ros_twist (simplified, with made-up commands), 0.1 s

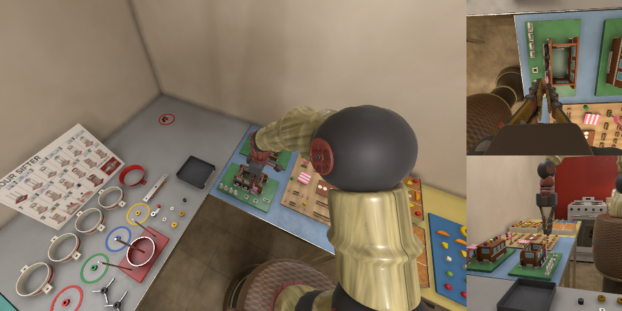R 482 197 162, 0 0 -100, 97 -25 0, 7. Base. Camera 48 209 935, 58 12 -81, 21 -98 0

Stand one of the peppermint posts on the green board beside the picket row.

twist: {linear: {x: -0.065, y: 0.073, z: -0.161}, angular: {x: 0.00, y: 0.00, z: 0.00}}
gripper: {position: 0.005}
cmd_vel: {linear: {x: 0.000, y: 0.000}, angular: {z: 0.00}}
